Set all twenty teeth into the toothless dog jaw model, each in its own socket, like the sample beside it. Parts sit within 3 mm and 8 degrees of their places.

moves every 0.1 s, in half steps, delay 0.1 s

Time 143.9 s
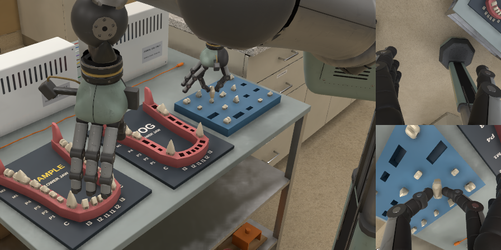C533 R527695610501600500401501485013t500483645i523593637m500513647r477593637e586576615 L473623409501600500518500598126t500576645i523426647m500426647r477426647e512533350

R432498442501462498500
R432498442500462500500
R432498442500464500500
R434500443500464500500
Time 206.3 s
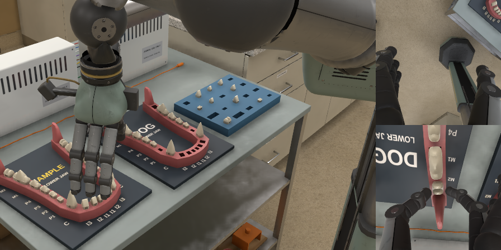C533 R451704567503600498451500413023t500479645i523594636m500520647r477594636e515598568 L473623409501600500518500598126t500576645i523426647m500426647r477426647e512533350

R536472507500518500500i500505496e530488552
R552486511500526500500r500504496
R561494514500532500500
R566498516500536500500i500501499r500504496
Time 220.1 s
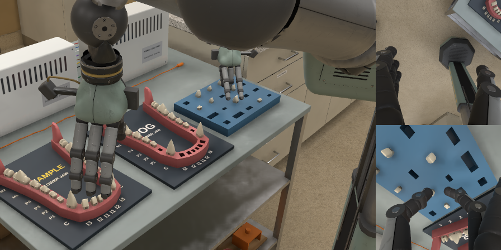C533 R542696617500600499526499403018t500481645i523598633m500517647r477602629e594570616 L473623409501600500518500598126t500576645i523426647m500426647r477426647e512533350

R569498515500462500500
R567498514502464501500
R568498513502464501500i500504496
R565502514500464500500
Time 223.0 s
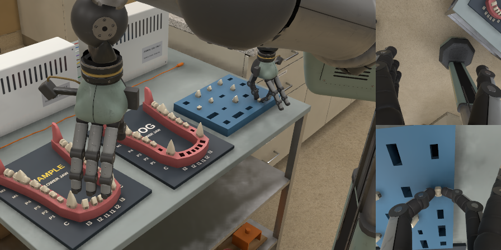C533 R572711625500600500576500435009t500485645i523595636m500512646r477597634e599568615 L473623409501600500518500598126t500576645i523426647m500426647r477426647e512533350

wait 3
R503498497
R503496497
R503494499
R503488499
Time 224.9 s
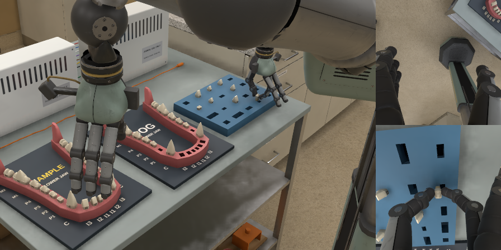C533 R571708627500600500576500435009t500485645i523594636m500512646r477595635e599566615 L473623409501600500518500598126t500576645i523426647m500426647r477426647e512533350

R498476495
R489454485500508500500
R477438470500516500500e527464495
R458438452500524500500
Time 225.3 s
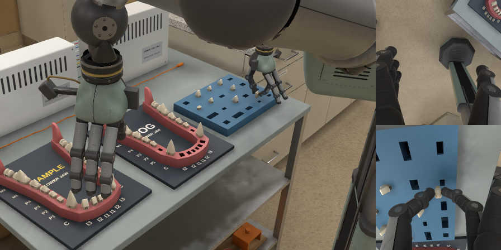C533 R569703626500600500575500434009t500485645i523594636m500512646r477595635e601563615 L473622409501600500518500598126t500576645i523426647m500426647r477426647e512533350

R442450438500530500500
R436470431501536498500
R432490430498538499500
R430498429498538499500
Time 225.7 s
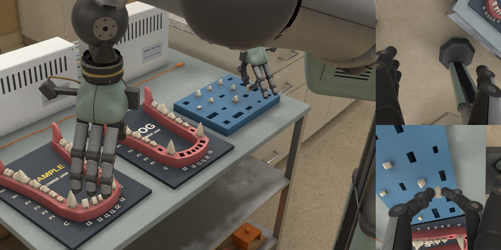C533 R558693613500600500558500419009t500485645i523594636m500512646r477595635e603560614 L473622409501600500518500598126t500576645i523426647m500426647r477426647e512533350

R433500428500538500500
R433498428500538500500
R433498428500538500500
R434498426500538500500
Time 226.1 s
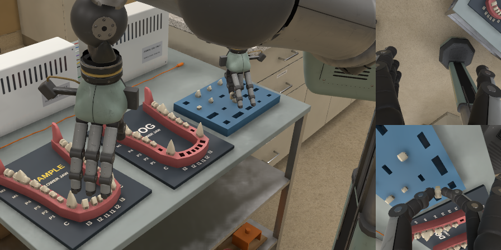C533 R543693598500600499533499406009t500485645i523594636m500512646r477595635e595569616 L473623409501600500518500598126t500576645i523426647m500426647r477426647e512533350

R433498428500538500500
R434500431500538500500
R433500428500538500500e425544489
R433498428500538500500e423544484
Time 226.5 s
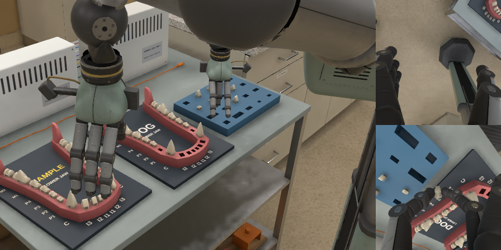C533 R529693582500600499505499400009t500485645i523594636m500512646r477595635e582580615 L473623409501600500518500598126t500576645i523426647m500426647r477426647e512533350

R432498430500538500500
R435500429500538500500
R433498428499538502500
R433498428499538502500
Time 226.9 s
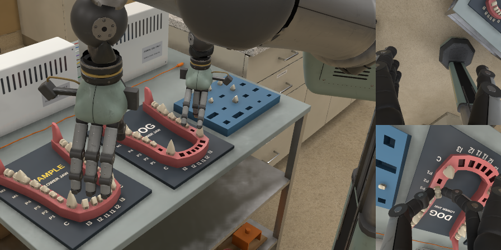C533 R514693567500600498477499403009t500485645i523594636m500512646r477595635e565590610 L473623409501600500518500598126t500576645i523426647m500426647r477426647e512533350

R435502429500538500500
R435508429500538500500
R436518431500538500500e421524449
R448530444499530502500e430514453
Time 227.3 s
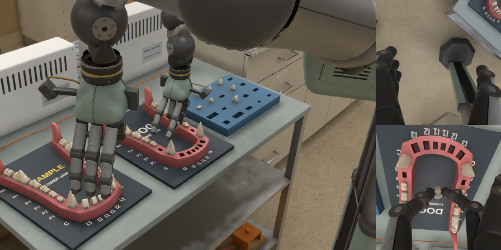C533 R499693551499600498450498414009t500485645i523594636m500512646r477595635e549598601 L473623409501600500518500598126t500576645i523426647m500426647r477426647e512533350

R460538457499522502500e450518458
R479532475500514500500
R493520489
R501510498499502502500
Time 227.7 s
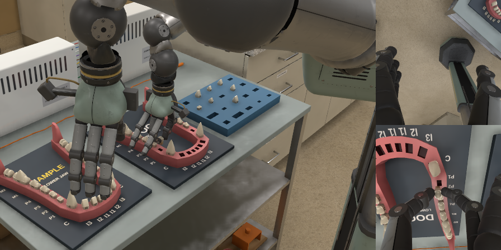C533 R490701541499600498435498424009t500485645i523594636m500512646r477595635e538602592 L473623408501600500518500598126t500576645i523426647m500426647r477426647e512533350

hold
hold
hold
hold
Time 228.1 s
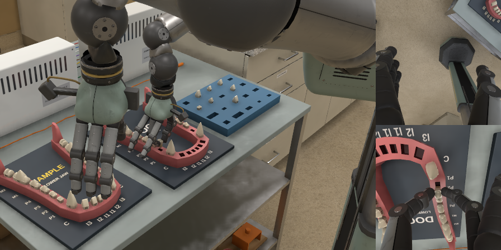C533 R489702541499600498434497425009t500485645i523594636m500512646r477595635e538603591 L473623409501600500518500598126t500576645i523426647m500426647r477426647e512533350

R504502500497500501500
R504506500493500502500
R506506500
R504506500
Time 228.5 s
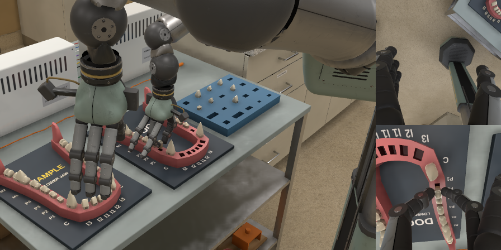C533 R490703541498600495434495425009t500485645i523594636m500512646r477595635e539603592 L473623409501600500518500598126t500576645i523426647m500426647r477426647e512533350

R503506499
R500508500
R500506500
R503506499
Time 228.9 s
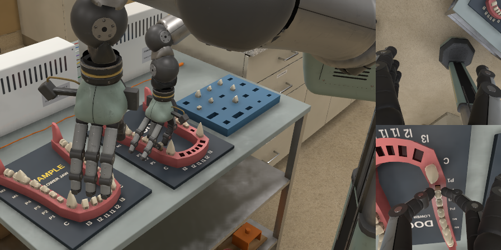C533 R490705541498600495434495425009t500485645i523594636m500512646r477595635e540604592 L473623409501600500518500598126t500576645i523426647m500426647r477426647e512533350

R504506500
R504506501
R502502501
hold
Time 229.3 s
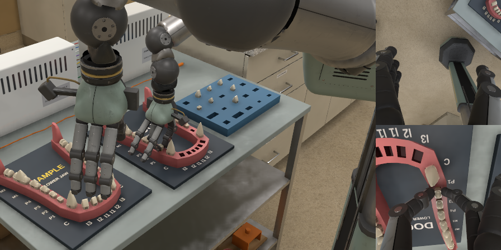C533 R490706541498600495434495425009t500485645i523594636m500512646r477595635e540605592 L473623409501600500518500598126t500576645i523426647m500426647r477426647e512533350

hold
Ri500503497m500499500r500500501
R502496501t500501500i500501499r500500501
Rt500499500i500501500m500500499r500499500
Rm500501500r500502498
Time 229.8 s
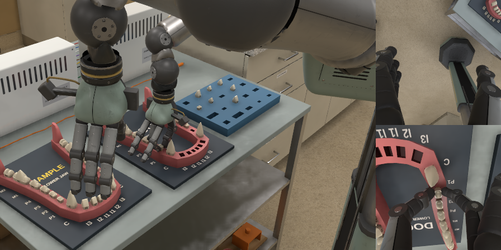C533 R490706541498600495435495425010t500485645i523593637m500512647r477596634e540605592 L473623409501600500518500598126t500576645i523426647m500426647r477426647e512533350

R502496501t500499500r500502498
R502494501t500498500i500501500m500501500r500500499
R502486501t500497500i500498502m500502500r500498501
R504476501t500498500i500502498m500503500r500501499
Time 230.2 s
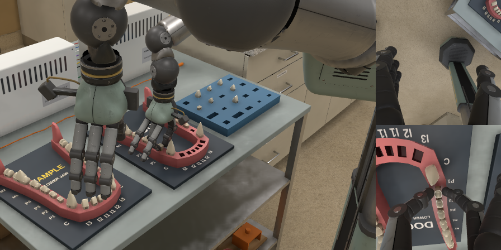C533 R490706541498600495434495425012t500484645i523594636m500513646r477596634e540604592 L473623409501600500518500598126t500576645i523426647m500426647r477426647e512533350

R507462509500506500500i500505496m500503500r500504497
R511454521500514500500i500508494r500505497
R516464536500524500500i500506495r500504497
R523482547500532500500i500503497r500503498
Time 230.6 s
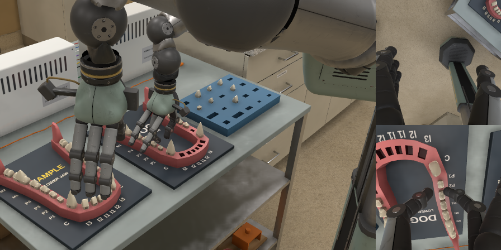C533 R491698543497600495431495428017t500482645i523599633m500516646r477599632e542601595 L473623409501600500518500598126t500576645i523426647m500426647r477426647e512533350

R527494553501536498500i500503497r500501499
R526498555503536499500i500504497r500503497
R526500555503536499500r500502498
R526500555500538500500r500502498
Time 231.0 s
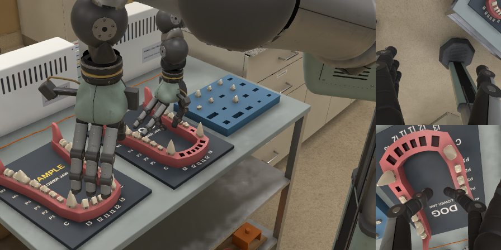C533 R496696554497600496415496448017t500482645i523600632m500517646r477601631e550598601 L473623409501600500518500598126t500576645i523426647m500426647r477426647e512533350

R526498555500538500500i500501499r500503497
R528498555503538499500
R526498555503538499500
R527500553501536498500
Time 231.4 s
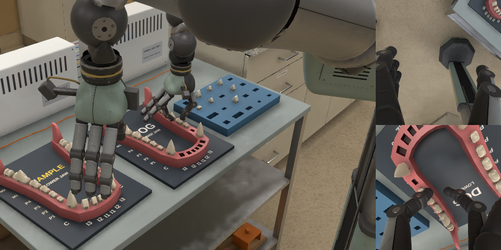C533 R501696566497600498403496474017t500482645i523603629m500517646r477600631e559595606 L473623409501600500518500598126t500576645i523426647m500426647r477426647e512533350

R526498555500536500500e530478516
R525498554500536500500
R526498555501538498500
R529500554501538498500
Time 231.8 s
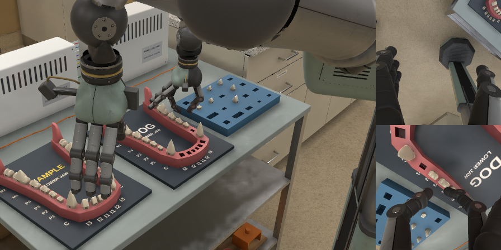C533 R506696577497600499400497498017t500482645i523603629m500517646r477600631e566591610 L473623409501600500518500598126t500576645i523426647m500426647r477426647e512533350

R526498555500538500500
R526498555500538500500
R526498555501536498500
R526498555501536498500
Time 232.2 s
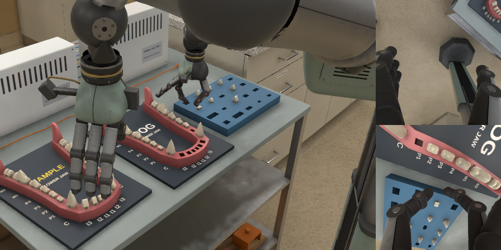C533 R511696589498600500404498527017t500482645i523603629m500517646r477600631e573587612 L473623409501600500518500598126t500576645i523426647m500426647r477426647e512533350

R525502552501538498500
R526508550501536498500
R520518544500530500500
R517526534500522500500
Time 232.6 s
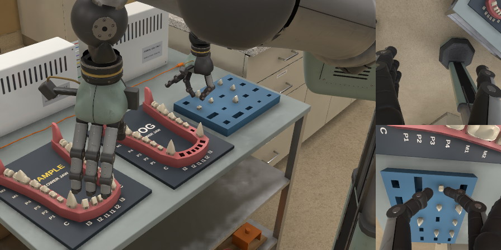C533 R517697602500600500417500555017t500482645i523603629m500517646r477600631e578584614 L473623409501600500518500598126t500576645i523426647m500426647r477426647e512533350

R512522519500512500500
R506516507500506500500
R503508499
hold
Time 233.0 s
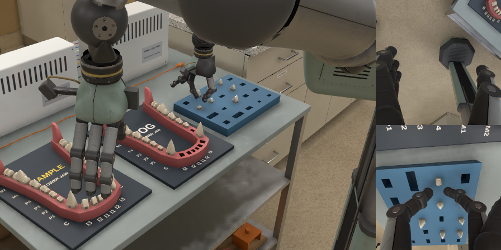C533 R519702608500600499424500565017t500482645i523603629m500517646r477600631e579585613 L473622409501600500518500598126t500576645i523426647m500426647r477426647e512533350

hold
hold
hold
R498510499
R496524499
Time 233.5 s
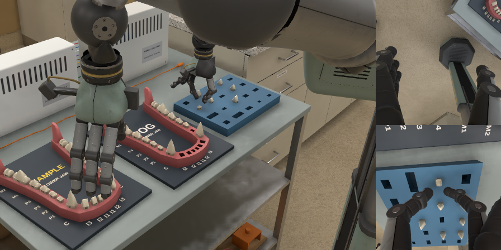C533 R519703607500600500424500565017t500482645i523603629m500517646r477600631e579586613 L473623409501600500518500598126t500576645i523426647m500426647r477426647e512533350

R499530497
R500528500t500502500m500499500r500502498
R503522499t500505500m500495500
R503512499
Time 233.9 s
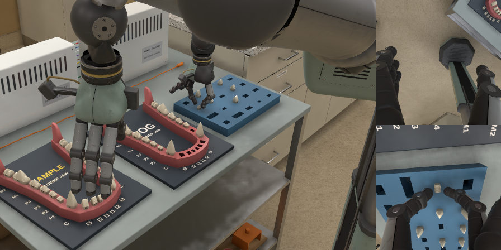C533 R518708608500600500424500565017t500482645i523603629m500517646r477600631e576590612 L473623409501600500518500598126t500576645i523426647m500426647r477426647e512533350

R503504499t500505500m500495500
R501500498t500499500m500495500
Rt500501499m500498499
Rt500502499i500497503m500497498r500501499
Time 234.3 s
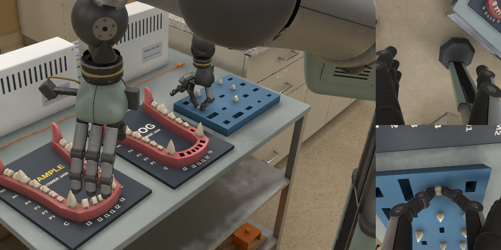C533 R519710607500600500424500565009t500486645i523603629m500512647r477600632e576590612 L473622409501600500518500598126t500576645i523426647m500426647r477426647e512533350

Rt500504499i500495504m500497499
Rr500499500
hold
Ri500497502
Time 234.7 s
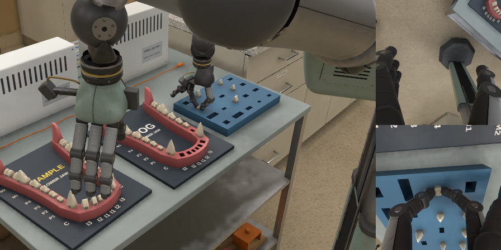C533 R519710607500600500424500565009t500486645i523598633m500512647r477597634e576590612 L473623409501600500518500598126t500576645i523426647m500426647r477426647e512533350

hold
hold
hold
hold
